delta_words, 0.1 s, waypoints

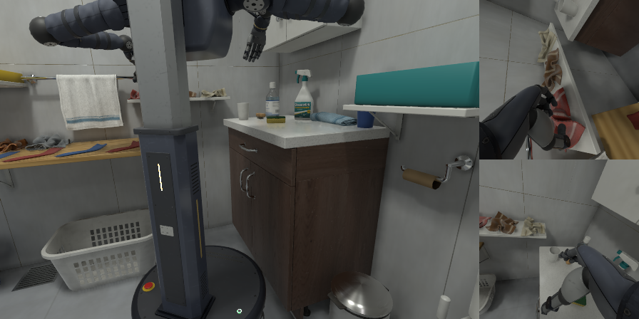R 38 -174 1179, -40 91 14, 15 -8 98, 96, tips 15 -11 123, 21 102 125, 4 104 125, -13 105 122, -28 104 103. L -520 -78 1345, -40 83 39, -78 -8 -62, 24, tips 16 -20 106, 16 -74 108, 6 -44 74, -10 -40 66, -22 -39 60. Base. Camera 1000, -1 26 97, 100 3 0

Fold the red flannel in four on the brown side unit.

R right 0 tipaway 0 close 1t500500501i500502500m500500500l500500500 L left 25 down 19 near 6 tipaway 1 cw 8 tipleft 4 open 1t499501500i500500500m500500500r500500500l500500500 B500500500
